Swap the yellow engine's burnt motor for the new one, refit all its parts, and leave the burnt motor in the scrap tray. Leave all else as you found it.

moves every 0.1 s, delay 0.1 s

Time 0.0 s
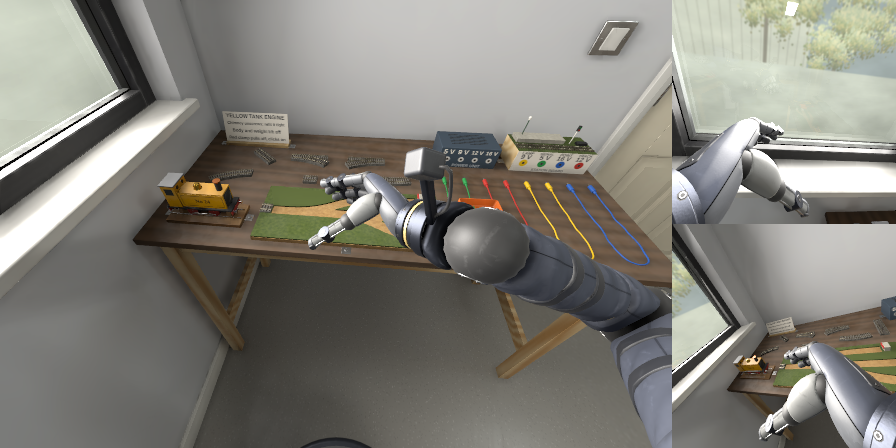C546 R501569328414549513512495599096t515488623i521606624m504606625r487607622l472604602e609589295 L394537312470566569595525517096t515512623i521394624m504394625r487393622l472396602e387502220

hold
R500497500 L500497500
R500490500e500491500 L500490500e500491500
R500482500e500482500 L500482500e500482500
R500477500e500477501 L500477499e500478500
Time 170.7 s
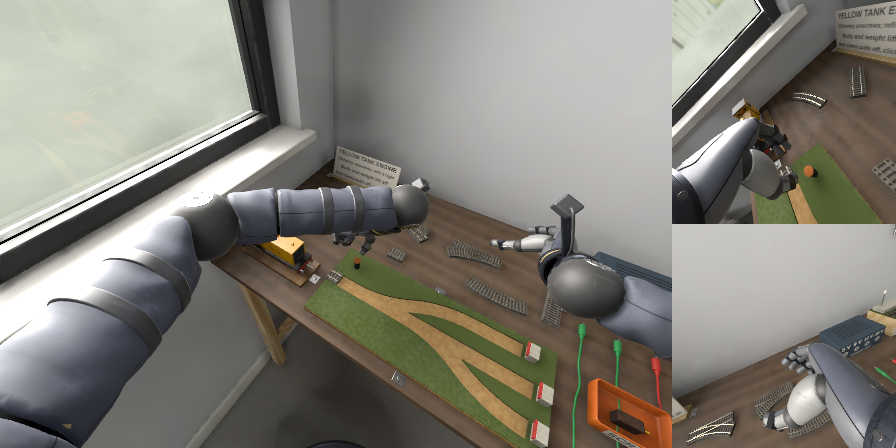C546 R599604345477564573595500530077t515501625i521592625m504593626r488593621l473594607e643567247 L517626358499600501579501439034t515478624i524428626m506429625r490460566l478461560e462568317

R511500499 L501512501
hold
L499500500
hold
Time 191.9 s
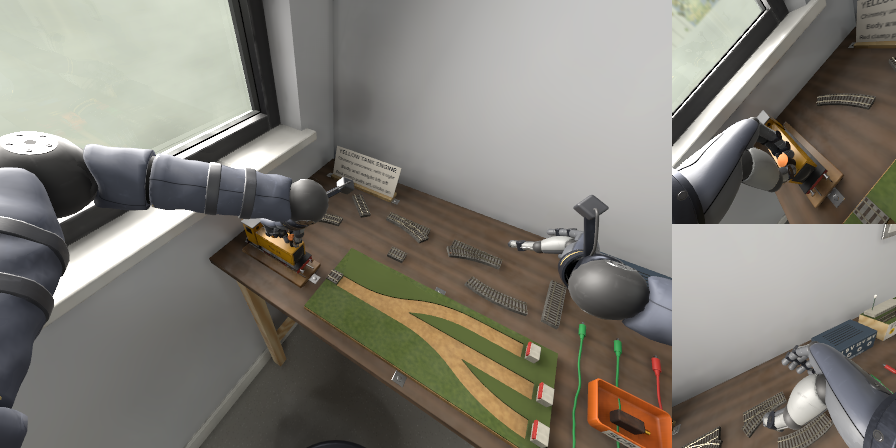C546 R606604344480564574596500527077t515501625i521592625m504593626r488593621l473594607e644561245 L480621359500600500554500416007t516466624i524444625m506444626r490460561l479460555e422544314

L498500500499553499500
L498500500499550499500r500499497l500500498e468494481
L498500500500544499500
L499500500500540500500
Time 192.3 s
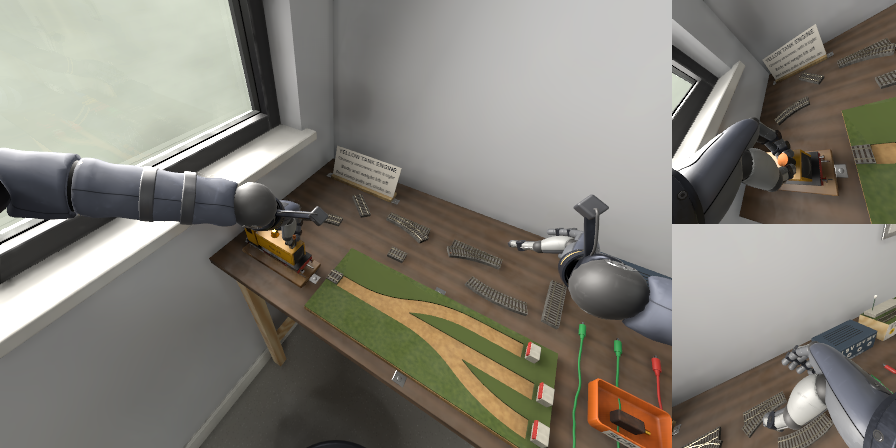C546 R606604344480564574596500527077t515501625i521592625m504593626r488593621l473594607e644561245 L480622359499600499477499403007t516465624i524443625m506443626r490459558l479460553e406541306

L499500500500534500500t499484494r499499499l500499499e497486495
L499500500500527499500
L499499501500524499500e498501499
L499499501499523499500e493519499
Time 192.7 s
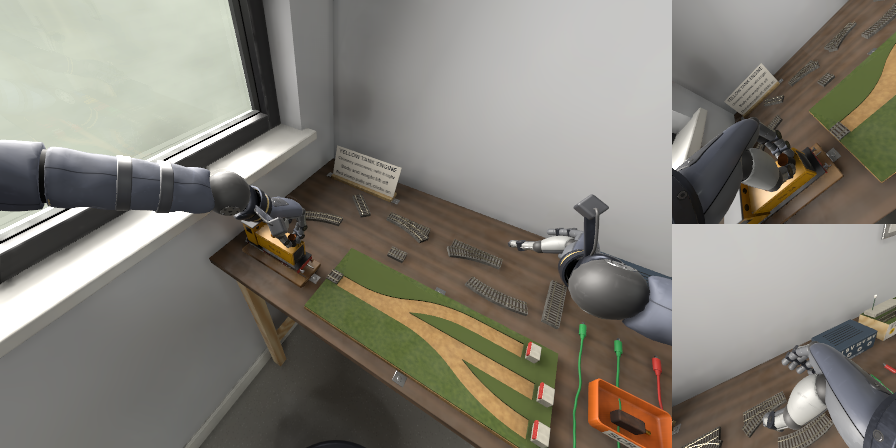C546 R605604344480564574596500527077t515501625i521592625m504593626r488593621l473594607e644561245 L480622359499600500431499428007t516465624i524443625m506443626r490458557l478459551e404536303

L499500501500524500500e488535497
L499500501500529500500e492545499
Re500500500 L499499501500532500500e499544501
L499499501500535500500e508540504
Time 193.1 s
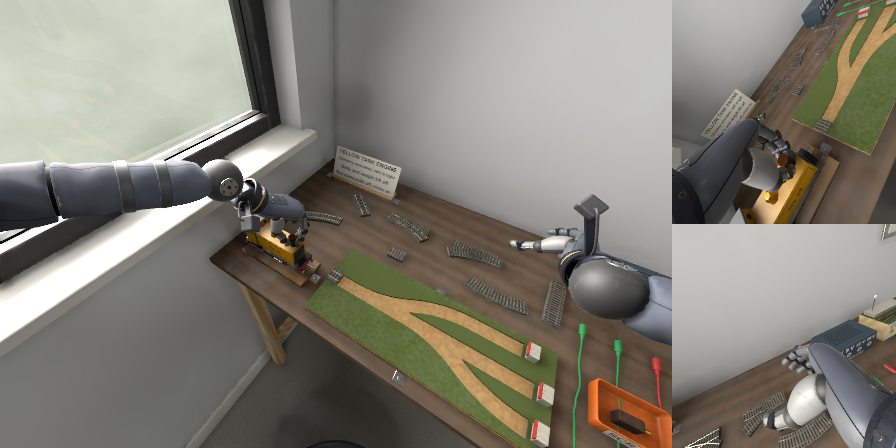C546 R606604344480564574596499527077t515501625i521592625m504593626r488593621l473594607e644561245 L480622359499600500409499460007t516465624i524443625m506443626r490458556l478459551e400549303

L499500501500542500500
L499500501500548500500
L499500501500552500500
L499500501500554500500e551502524
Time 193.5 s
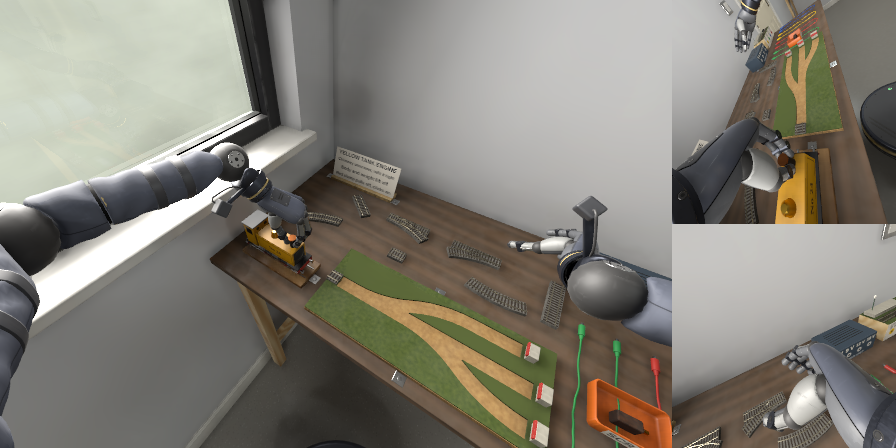C546 R606604344480564574596500526077t515501625i521592625m504593626r488593621l473594607e644561245 L480622359500600500402500521007t516465624i524443625m506443626r490458556l478459551e408563307

L500500500500554501500e556493523
L500499500500552501500t499487496i499507498m500508497r500499499l500499500
L500499500500534501500t500495499i500502500m500503499
Lt500501500i500499500m500499500r500501500l500501500
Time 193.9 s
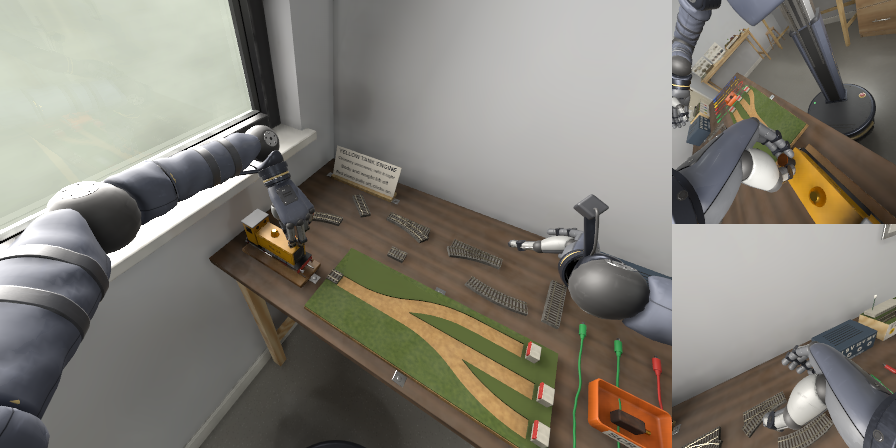C546 R605604344480564574596500526077t515501625i521592625m504593626r488593621l473594607e644561245 L480622359501600500448501585007t515466624i524444625m506443626r490458556l478459551e431562317

L499499500501502501500t500501500i500497500m500498500r500501500l500501500
Lt500502500i500496500m500496500
Lt500503500i500495500m500496500
Lt500505500i500494500m500493499r500501504l501501502
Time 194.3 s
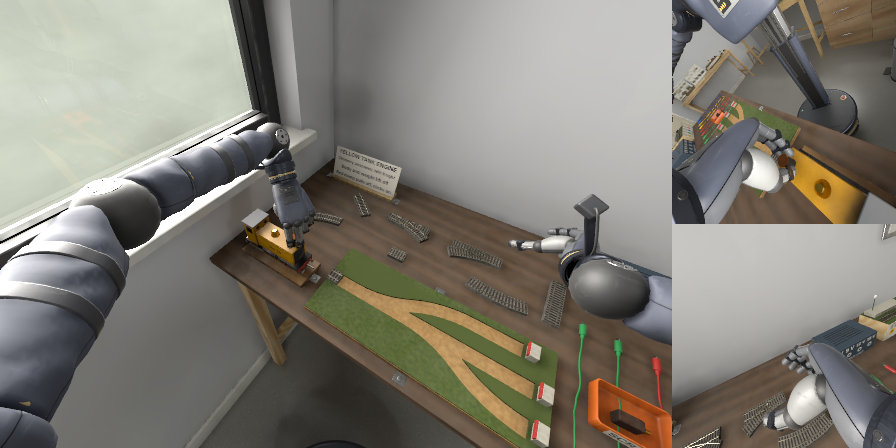C546 R606604344480564574596499527077t515501625i521592625m504593626r488593621l473594607e644561245 L480621359500600500457500591012t515468625i524441625m506440626r490459556l478459551e435562318

Lt500503500m500495499r500501503l501501505
Lr500501507
L499500500500498500500
L500501500500480500500m500501500r500500504l500500502e480498496
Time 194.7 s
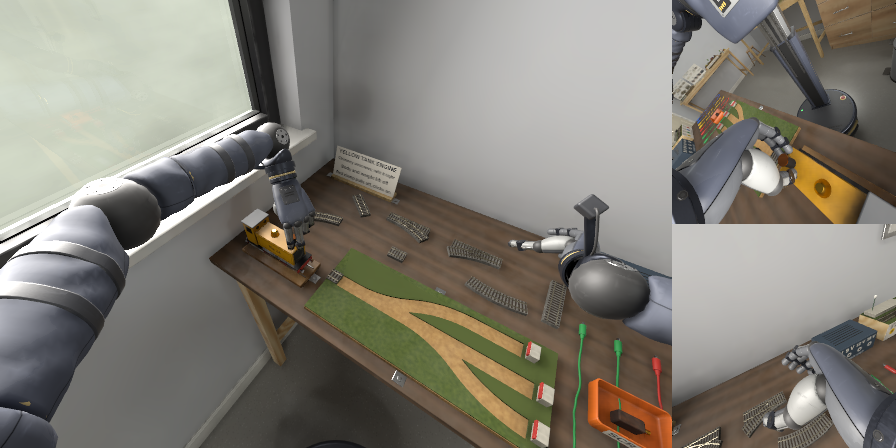C546 R606604344480564574596500527077t515501625i521592625m504593626r488593621l473594607e644561245 L480621359500600500457500590022t515472625i524435625m506434625r490460560l478460555e434562317

L500501500500458500500r500500502l500500502
L498500500500448500500r500500502
L498499499500446499500r500500502l501500502e446497479
L500499499501446499500
